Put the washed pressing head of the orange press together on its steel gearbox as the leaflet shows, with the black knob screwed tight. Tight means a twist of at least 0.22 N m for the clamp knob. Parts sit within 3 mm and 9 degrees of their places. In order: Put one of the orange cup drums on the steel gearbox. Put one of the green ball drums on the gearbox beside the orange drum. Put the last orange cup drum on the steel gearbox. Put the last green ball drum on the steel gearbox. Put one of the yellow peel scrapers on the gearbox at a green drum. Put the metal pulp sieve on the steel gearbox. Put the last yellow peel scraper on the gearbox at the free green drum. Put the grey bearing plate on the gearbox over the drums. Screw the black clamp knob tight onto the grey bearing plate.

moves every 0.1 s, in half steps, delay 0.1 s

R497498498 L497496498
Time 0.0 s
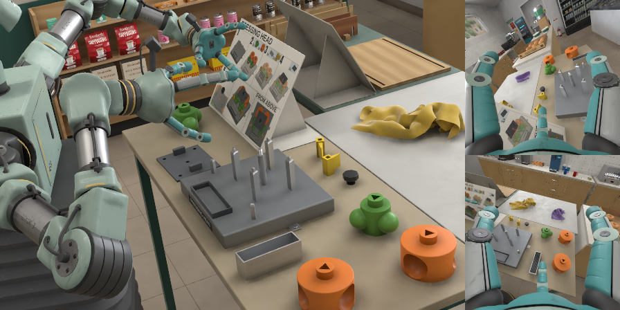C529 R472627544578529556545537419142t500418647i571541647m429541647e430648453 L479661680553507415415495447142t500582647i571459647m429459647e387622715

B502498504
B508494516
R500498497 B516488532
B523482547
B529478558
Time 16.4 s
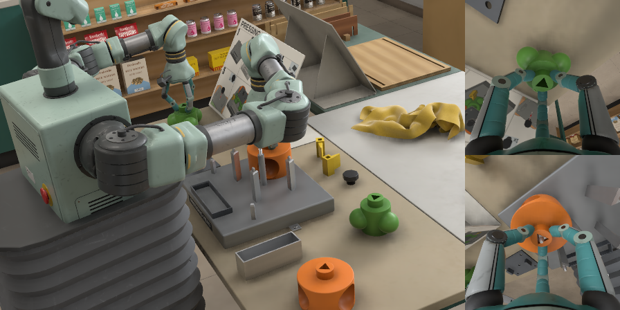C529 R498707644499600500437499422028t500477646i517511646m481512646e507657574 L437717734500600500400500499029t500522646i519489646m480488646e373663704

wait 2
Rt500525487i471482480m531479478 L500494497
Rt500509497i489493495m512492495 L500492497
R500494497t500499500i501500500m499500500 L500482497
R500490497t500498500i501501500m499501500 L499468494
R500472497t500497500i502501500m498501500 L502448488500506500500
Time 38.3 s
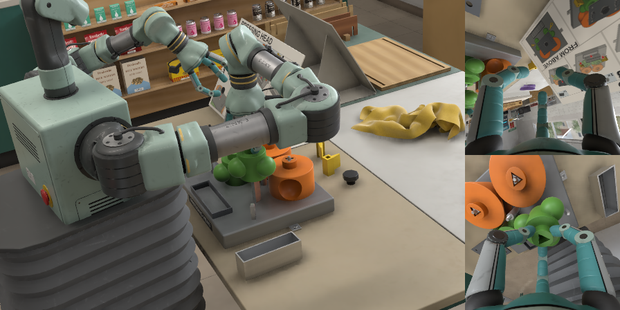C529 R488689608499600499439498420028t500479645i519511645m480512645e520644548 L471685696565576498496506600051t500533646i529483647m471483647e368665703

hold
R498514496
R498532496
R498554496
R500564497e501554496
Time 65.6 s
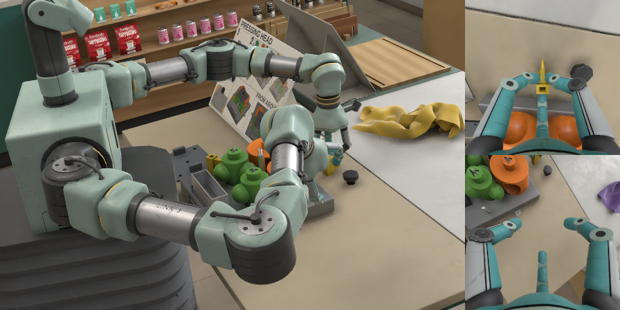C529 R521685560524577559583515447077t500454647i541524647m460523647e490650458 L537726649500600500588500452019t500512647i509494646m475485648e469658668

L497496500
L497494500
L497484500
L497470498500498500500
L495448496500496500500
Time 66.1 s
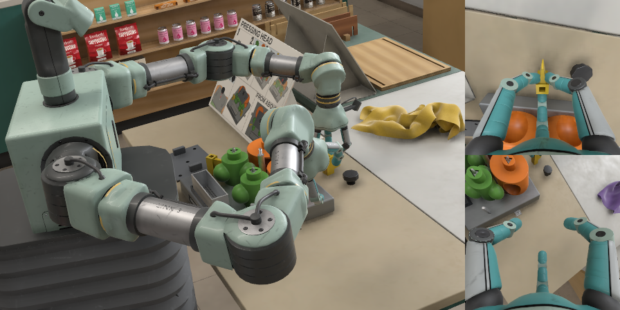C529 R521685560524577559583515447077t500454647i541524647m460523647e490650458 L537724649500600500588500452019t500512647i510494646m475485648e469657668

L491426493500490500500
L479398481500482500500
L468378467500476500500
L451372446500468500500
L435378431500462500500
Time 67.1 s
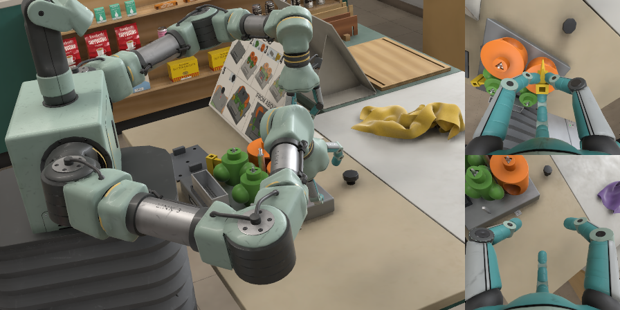C529 R521685560524577559583515447077t500454647i541524647m460523647e490650458 L515686625501600500600499496019t500512647i510494646m476485648e465638673

L394484383499454502500
L391506383499454502500
L394524385499458502500e543556452
L402552394499462502500
L415572407499468502500
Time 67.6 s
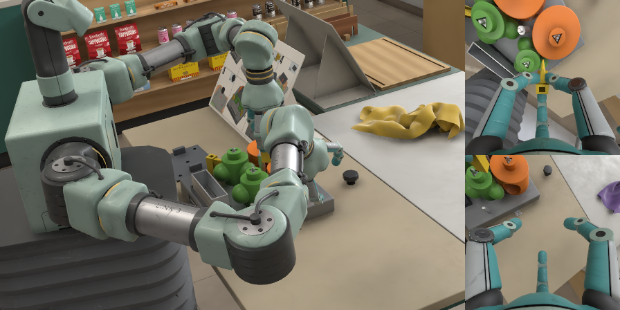C529 R521685560524577559583515447077t500454647i541524647m460523647e490650458 L493688601500600501596499527019t500512647i510494646m476485648e471645666

L438584433499474502500
L461580459499482502500
L481560482
L491536495
L494514501498498499500
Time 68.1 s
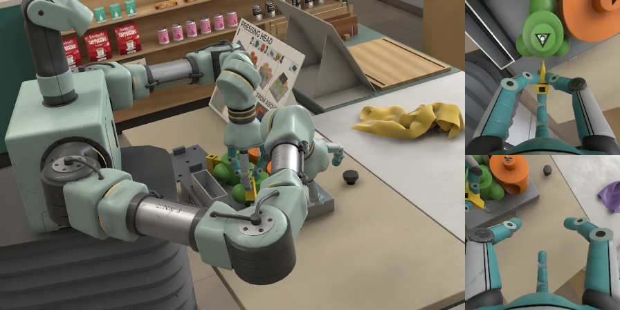C529 R521685560524577559583515447077t500454647i541524647m460523647e490650458 L485703592499600500592500539019t500512647i510494646m476484648e475658660

hold
L497498500
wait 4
L499498502
hold
hold
L499500502502500501500
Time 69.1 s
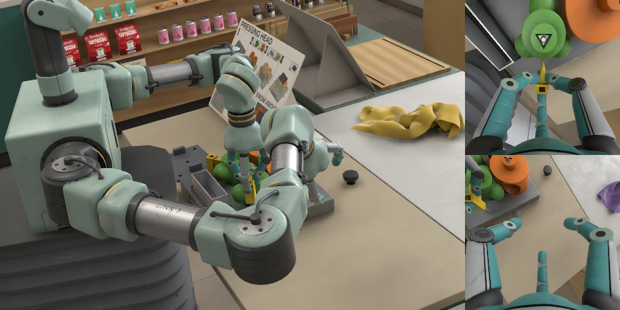C529 R521685560524577559583515447077t500454647i541524647m460523647e490650458 L485704592500600500592500539019t500512647i510494646m476484648e474659660

L499502502502496504500
L500506500
L500510500
L500512500
L497512500
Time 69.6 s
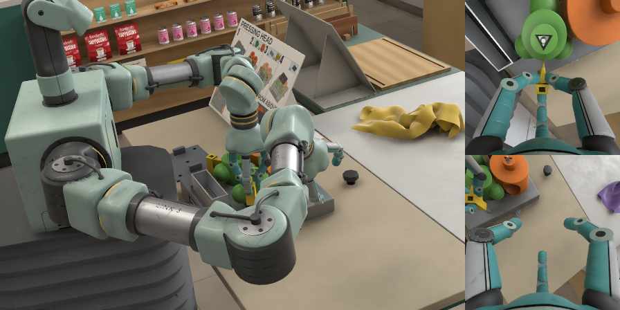C529 R521685560524577559583515447077t500454647i541524647m460523647e490650458 L485706592498600501591502541019t500512647i510494646m476484648e474660660

L497510500
L497510500
L497510500
hold
hold
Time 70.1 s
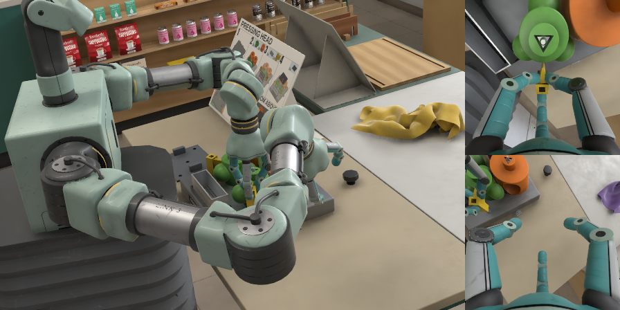C529 R521685560524577559583515447077t500454647i541524647m460523647e490650458 L485708592498600501591501541019t500512647i510494646m476484648e474662660

hold
L499500502
L499512502
L499524502
L497532500
L497530500
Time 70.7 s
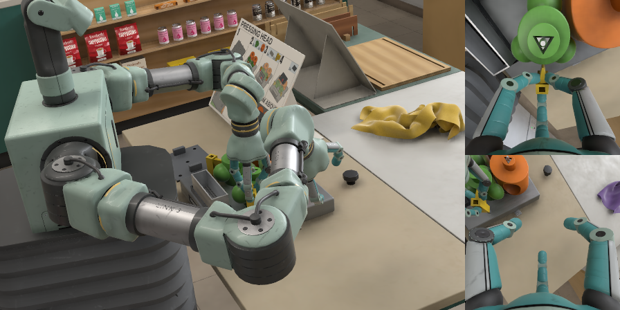C529 R521685560524577559583515447077t500454647i541524647m460523647e490650458 L485711592498600501591502541019t500512647i510494646m476484647e474664660

L497526500
L497520500
hold
hold
hold
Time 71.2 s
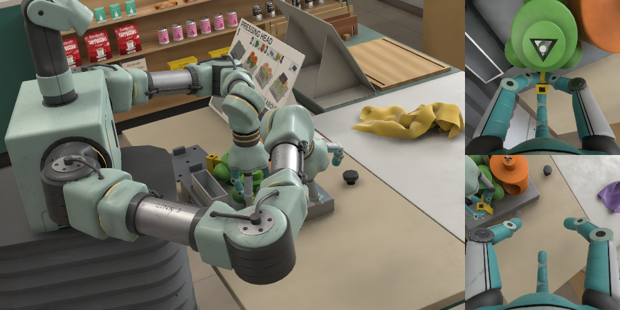C529 R521685560524577559583515447077t500454647i541524647m460523647e490650458 L485716592498600501591501541019t500512647i510494646m476484647e473667660

Lt500501500i489507494m501502499
Lt500500499i496502498m500501500
L498496499t500500499i501499500m500499500
L498492496t500500499i502498500m499498500
L498472496t500502500i503498500m498498500
L494448501500502500500t500504500i503498500m497498500
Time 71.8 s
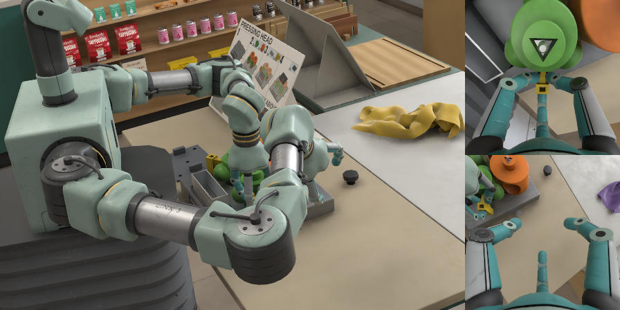C529 R521685560524577559583515447077t500454647i541524647m460523647e490650458 L485715592498600501591502541023t500514646i512492647m474483648e473666659

L489420517500508500500t500515500i514492500m491495499
L479406537500516500500t500518500i517491500m489495499
L462408570500526500500i513493500m494497499
L447422599500534500500m499501500
L435444620500540500500m504503500e410460613
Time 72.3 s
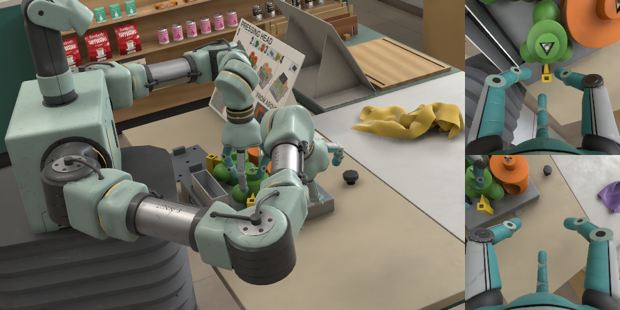C529 R521685559524577559583515447077t500454647i541524647m460523647e490650458 L482699599499600501595501531055t500533647i528484647m464479647e469653668

L430466631499544502500m505503500e386472621
L426486635499546502500m505503500
L426498635500550500500
L426512635500552500500
L427522634500552500500
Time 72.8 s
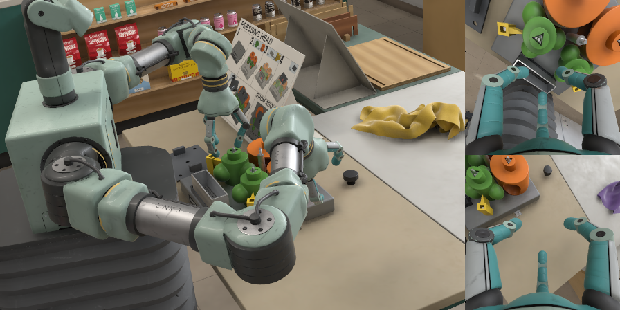C529 R521685560524577559583515447077t500454647i541524647m460523647e490650458 L468694627499600500600501499052t500534647i529483647m470483647e441648693

L430534631500550500500
L429544628500550500500
L433556623500548500500
L436568615501544498500
L443584600501540498500
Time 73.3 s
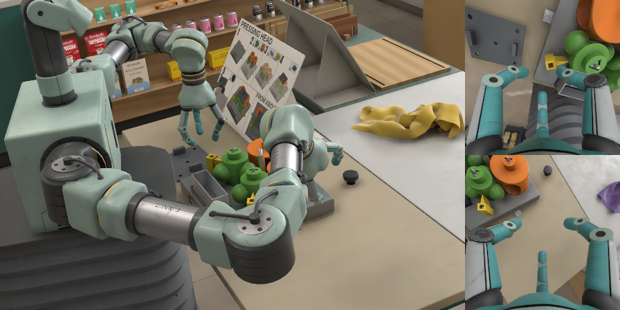C529 R521685560524577559583515447077t500454647i541524647m460523647e490650458 L454703654499600500593501463052t500534647i529483647m470483647e401649705

L454594581501534498500
L468590554500524500500
L482574529501514498500
L493546509501508498500
hold
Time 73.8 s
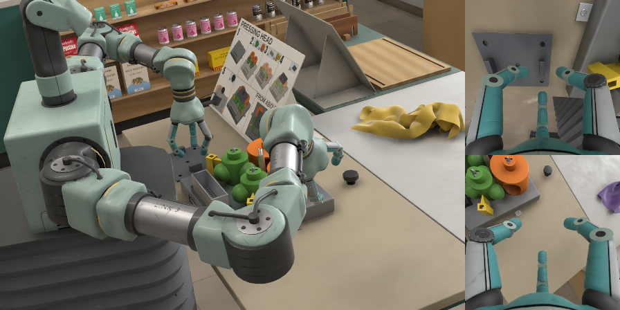C529 R521685560524577559583515447077t500454647i541524647m460523647e490650458 L446722669500600500584500446052t500534647i529483647m470483647e387649704

hold
hold
hold
L498498499
L498500499t500496500i497502500m504502500
L500516497t500495500i496503500m505503500
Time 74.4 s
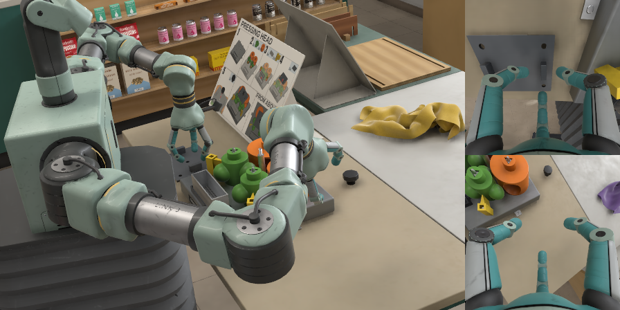C529 R521685560524577559583515447077t500454647i541524647m460523647e490650458 L446723669500600500583500445051t500534647i529483647m470483647e387649704

L501534496500498500500t500495500i496503500m505503500
L501542496t500495500i496503500m505503500
L500540497t500495500i496502500m505503500
L498526499t500495500i496502500m505503500
Lt500495500i496502500m501500500
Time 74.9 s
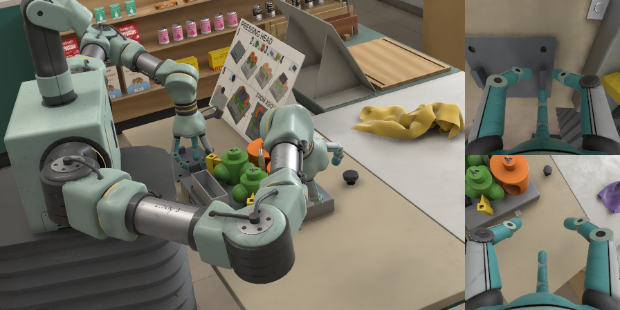C529 R521685560524577559583515447077t500454647i541524647m460523647e490650458 L447731668500600500584500446035t500525647i523487647m478487647e390651704

Lt500495500i496502500
Lt500495500i496502500
Lt500495500i496503500
Lt500495500i496503500
Lt500495500i495503500
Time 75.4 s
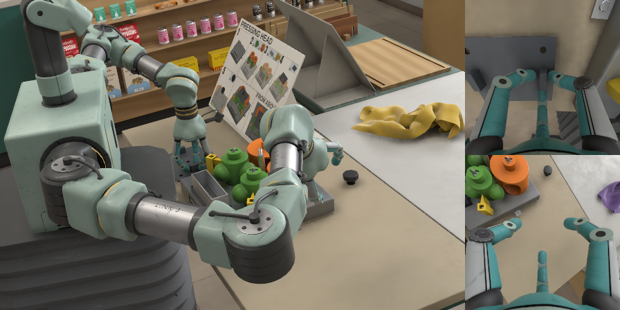C529 R521685560524577559583515447077t500454647i541524647m460523647e490650458 L447732668500600500584500446025t500517647i517490647m478487647e390651704

Lt500499500i495502500
Lt500501500i495502500
Lt500498499i498501499m502502499
Lt500485493i484510489m518511491
L500494497t500475486i472516478m530518481
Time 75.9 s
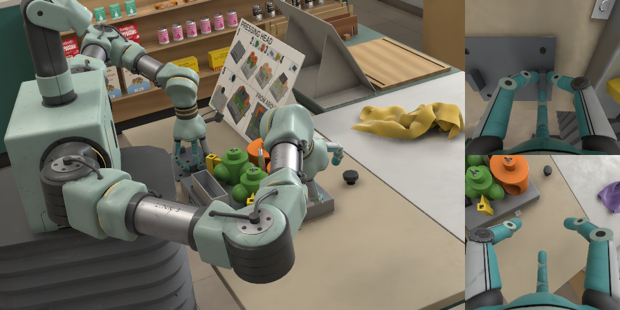C529 R521685560524577559583515447077t500454647i541524647m460523647e490650458 L447732668500600500584500446017t500514646i511493646m480489646e390651704

L500482497t500472481i467519471m534520475
L500466497i469520472m531518477
L501440496t500473481i471523471
L507416488t500471479i473527469m525513480
L522392472502502501500i477530471m525511481
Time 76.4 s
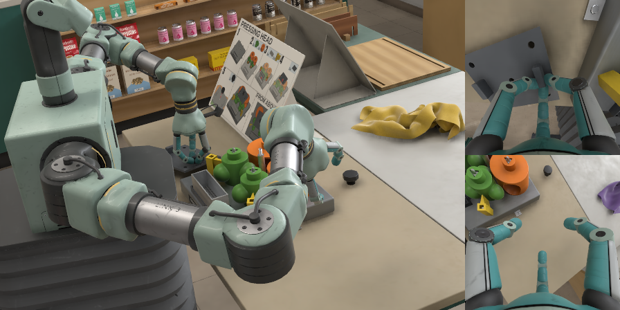C529 R521685560524577559583515447077t500454647i541524647m460523647e490650458 L447724668500600500584500446006t500510644i502489642m490496642e389650704

L539376454503504502500t500471479
L559378435506504502500i478531471m525510482
R500498497502500501500 L575388419506504502500t500471478i478532470m525509482e656490493
Re502510501 L587406406506504502500e681478478
L594418398505504504500t500470477i479533469m525508482e690474460
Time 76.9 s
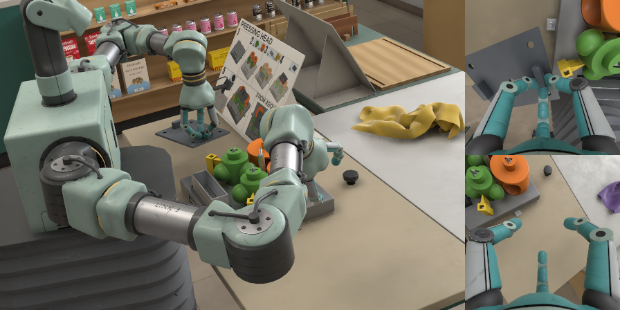C529 R521685560523577559583515447077t500454647i541524647m460523647e490650458 L460700655500600502582502443005t500510644i502489643m490496642e411648703

L597432393505504504500e688474443
L600442390505504504500i479535469m524507484e681472427
L602456387506504502500e671468411
L604466386i480536468m524506485
L604480386504502501500
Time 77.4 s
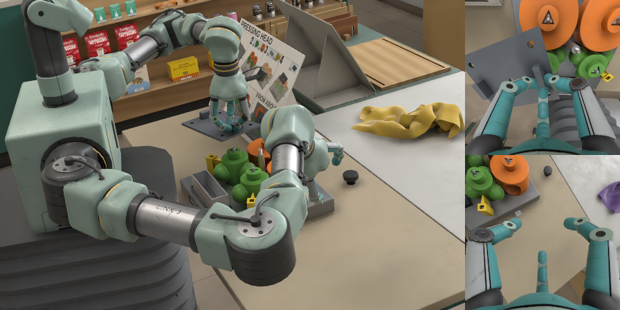C529 R521685560523577559583516447077t500454647i541524647m460523647e490652458 L481690632497600506581506441005t500510644i502489643m490496642e448642688

L600490390504502501500i480537467m523504485
L582512409i481538467m522504486
L561526433503502500500
L533530462
L512520484
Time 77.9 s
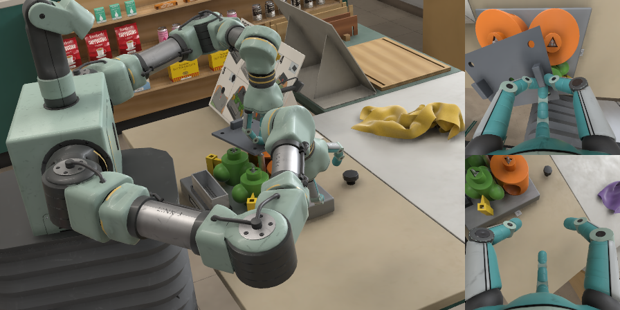C529 R521685560523577559583516447077t500454647i541524647m460523647e490652458 L498692614496600508580508440005t500510644i502489643m491496642e467642671

L502508497i481538468m522503487
hold
Lt500469476
L497498500
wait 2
L496498499501502498500t500469475m522502487
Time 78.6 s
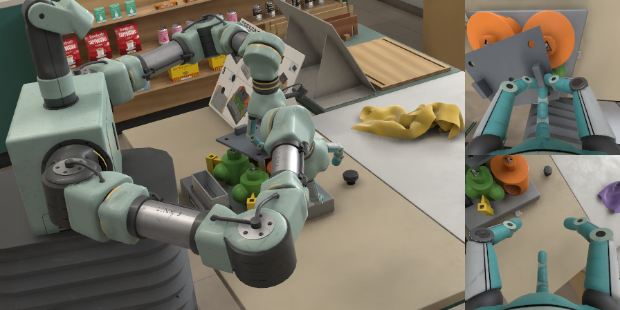C529 R521685560523577559583516447077t500454647i541524647m460523647e490652458 L498694614497600508580508440005t500510644i502489643m491495642e467643671

L494498498501508498500
L492500497502512497500
L492500497502514497500
L491500495501514496500
L491500495501514496500t500470476i481539468m521502488
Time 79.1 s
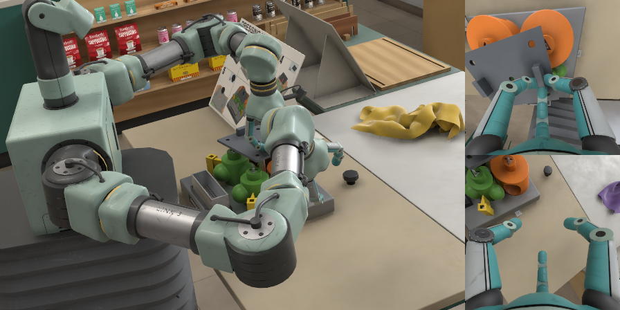C529 R521685560523577559583516447077t500454647i541524647m460523647e490652458 L498694613499600509575506434005t500510644i503489643m491494642e467643671

L491500495501514496500
L492502497504514495500
L492500497504516495500
L491500495504516495500
L491500495501516496500
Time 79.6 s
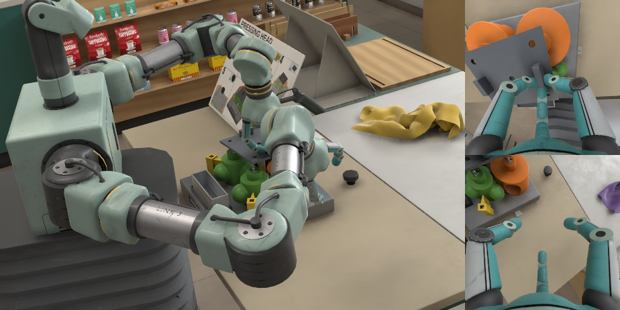C529 R521685560523577559583516447077t500454647i541524647m460523647e490652458 L496695612504599510568505427005t500509644i503489643m491494642e467642671

L490500497501514496500t500469475i481539467m521501488
L491500498501514496500
L492500497502514494500
L492502497502512497500
L494506498m520501489
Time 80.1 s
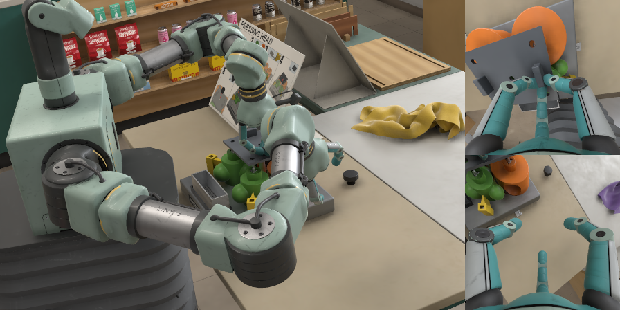C529 R521685560523577559583516447077t500454647i541524647m460523647e490652458 L495696612508599510560503420005t500509644i503489643m491494642e467642671

L496510499
L497512500
L497512500
L497512500
L498512499
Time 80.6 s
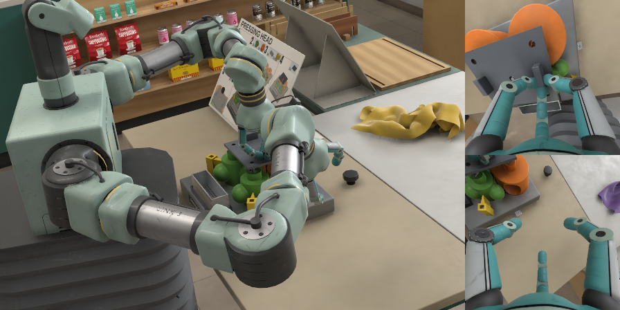C529 R521685560523577559583516447077t500454647i541524647m460523647e490652458 L495699612508599510559504419005t500509644i503489643m491494642e467644671

L498512499m520500490
L498512499
L497512500
L497508500t500469474m519500490
hold
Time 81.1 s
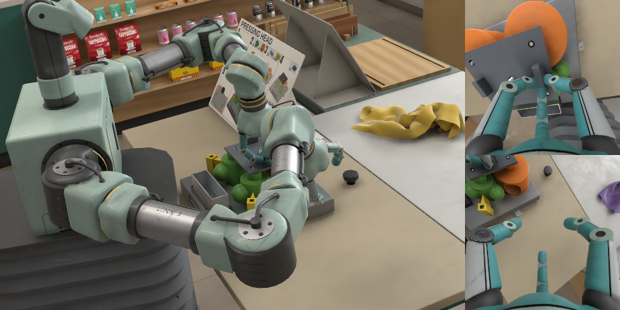C529 R521685560523577559583516447077t500454647i541524647m460523647e490652458 L495702612508599511559504419005t500509644i503489643m491494642e467646671

hold
L497500500498500499500t500476482i478531471m513503493
Lt500491495i493512494m505500498
L497498500t500501500i501500500m500499500
L497494500t500502500i502499500m499498500
L497474500t500502500i503499500m498498500
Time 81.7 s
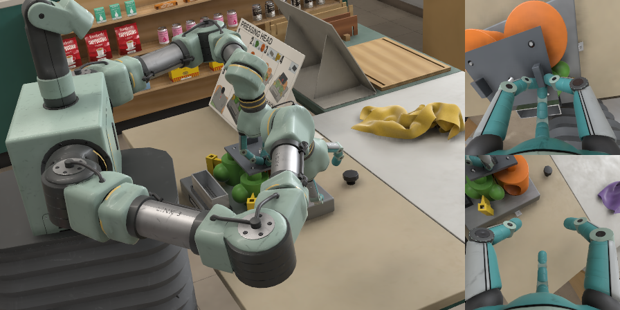C529 R521685560523577559583516447077t500454647i541524647m460523647e490652458 L495702612509599510559503419008t500511644i504487644m490494642e467646672

L502450501498494499500t500503500i503499500m497497500
L520428511491476493500t500515501i517494501m487493502
L541424522480456487500t500518502i522495503m484492504
L565444534465438480500i518498502
L579470542455426477500t500507501
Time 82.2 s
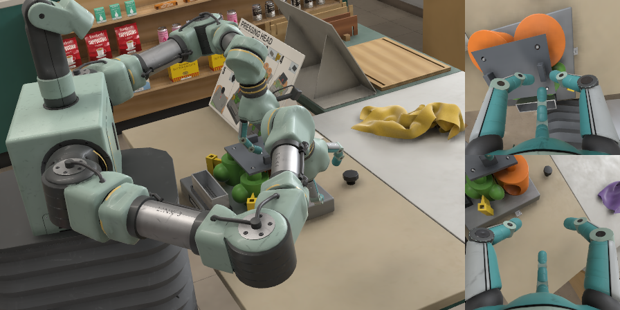C529 R521685560523577559583516447077t500454647i541524647m460523647e490652458 L500691613512599505571495430039t500528646i522482646m477486645e463642675

Re500504503 L584498546446420478500i504501501m497498501e457586545
L584514546445418482500m498499500e459600536
L582526542448416492500t500501500e472592519
L579532539452414500500i501500500m499500500e485580503
L578538537460412512500
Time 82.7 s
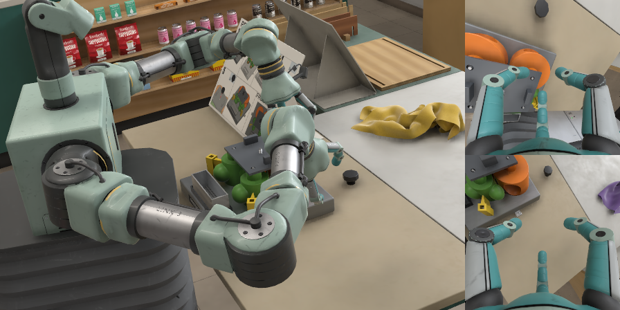C529 R521685560523577559583516447077t500454647i541524647m460523647e490652458 L518691622528594480594469488049t500533646i528483647m472484646e456660682

L578542534470412522500
L576546533482412532500
L574550528493414538500
L573554527505414542500
L570560525512416543500
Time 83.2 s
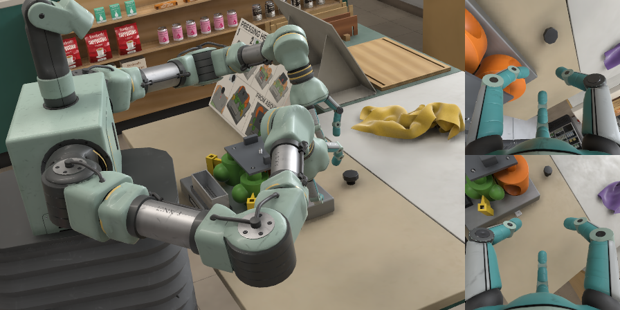C529 R521685560523577559583516447077t500454647i541524647m460523647e490652458 L535702629522596481585490552050t500533646i529483647m472484646e465664672

L563570524516420541500
L557578522518426535500
L540576517517440524500e558500401
L523570510512458514500e537508427
L508548506506476505500e520510459
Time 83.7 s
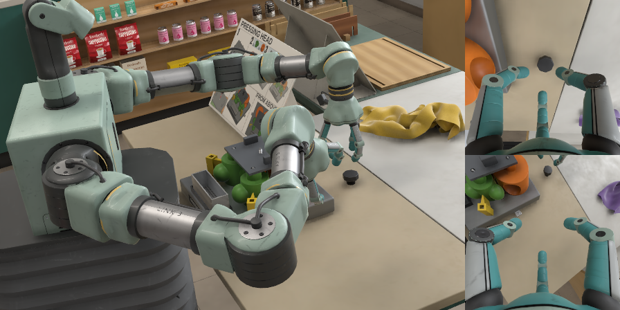C529 R521685560523577559583516447077t500454647i541524647m460523647e490652458 L547718634501600498547501588050t500533646i529483647m472484646e478663653

hold
hold
hold
hold
L497516498t500498500i498501500m502501500
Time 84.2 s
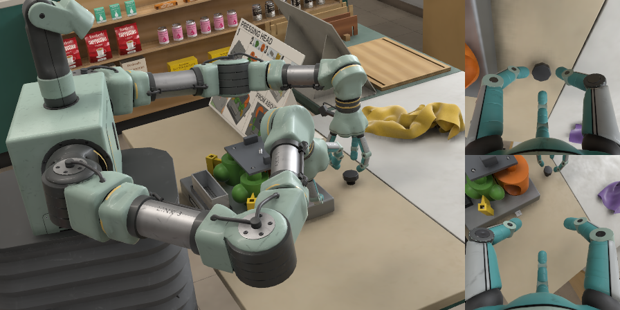C529 R521685560523577559583516447077t500454647i541524647m460523647e490652458 L548723634500600500541500591050t500533646i529483647m472484646e478664651

L495536496t500495500i496503500m504502500
L495546496502500501500i496503500m504502500
L496540499t500496500i496503500m504502500
L497526500t500496500i495502500m504502500
Lt500496500i495502500m504502500
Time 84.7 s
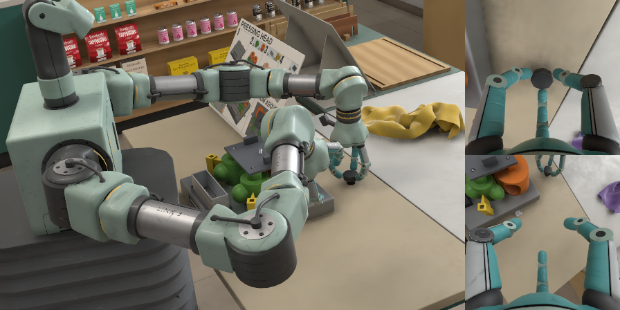C529 R521685560523577559583516447077t500454647i541524647m460523647e490652458 L547730634499600500541500591038t500527646i523487647m477486646e478668649

Lt500496500i498501500m504502500
Lt500498499i496503498m503502499
Lt500493497i489506495m510506496
Lt500488495i483509492m516509492
Lt500492497i488507495m511506495
L496498499
hold
Li488506495
hold
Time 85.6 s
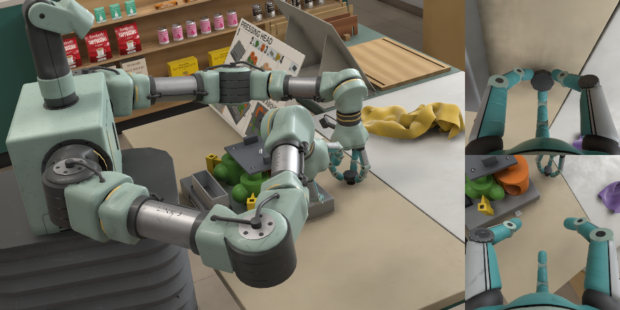C529 R521685560523577559583516447077t500454647i541524647m460523647e490652458 L547731634499600501541500591034t500525646i522488646m478487646e478668649

L497494500
L497486500
L496472499
L491454498500496497500
L484434498500490497500
L464414497500480500500
L441396494500472500500
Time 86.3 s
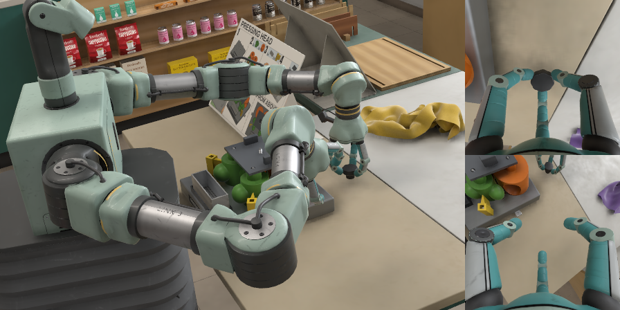C529 R521685560523577559583516447077t500454647i541524647m460523647e490652458 L546723634500600501538499593034t500525646i522488646m478487646e477664654

L416390490500464500500
L400394487500458500500t500491496i487507494m512507494
L386404486499454502500t500489496i485508494m514508494e454462571
L377412484499452502500t500488495i484509492m516509492e453466565
L368422482499452502500i484509493m516509493e449464564
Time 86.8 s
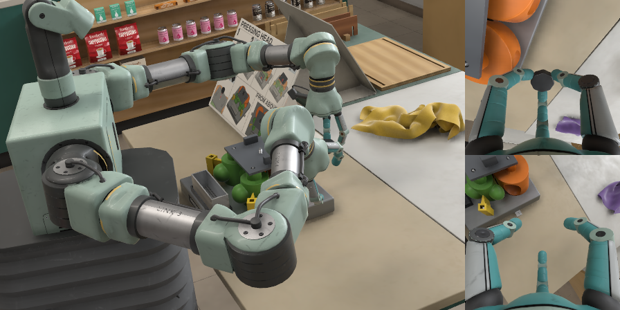C529 R521685560523577559583516447077t500454647i541524647m460523647e490652458 L528702631501600501511499599034t500525646i522488646m478488646e468655670

L364432481499452502500e448470559
L361444482498456503500
L366458483498462503500
L386486486499470502500e463500534
L416510490499480502500e473510524
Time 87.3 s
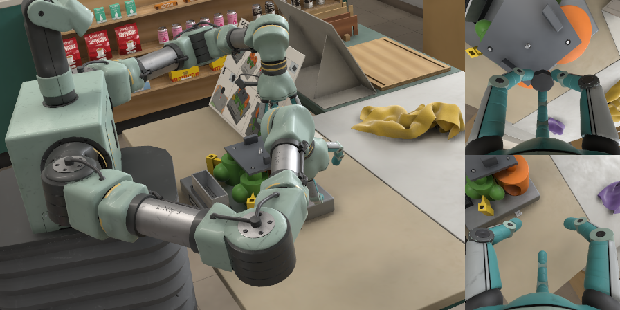C529 R521685560523577559583516447077t500454647i541524647m460523647e490651458 L501690628501600500479500598033t500524646i521488646m478488646e457651681

L449520493500488503500
L475516496
L491506498t500492497i489506495m511506495
hold
hold
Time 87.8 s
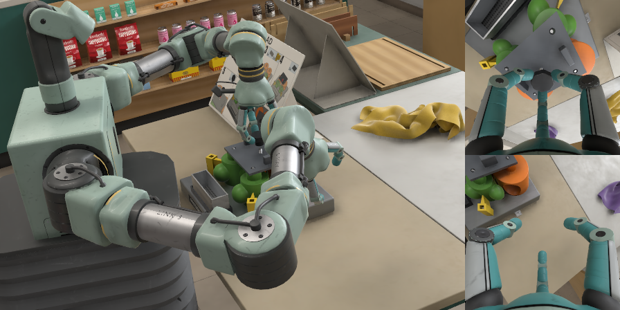C529 R521685560523577559583516447077t500454647i541524647m460523647e490653458 L492693627500600500472500596034t500525646i522488646m478487646e455653683

Li489506496
L498498499
hold
hold
hold
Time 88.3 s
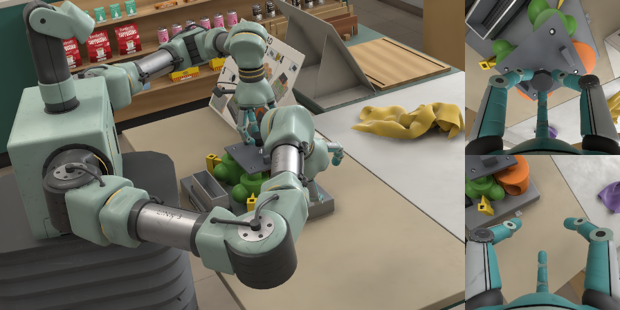C529 R521685560523577559583516447077t500454647i541524647m460523647e490653458 L492693627500600500472500596034t500525646i522488646m478487646e455653683

hold
L498498496
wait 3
L497496500
hold
L497498500
L497500500498500499500
L498504499
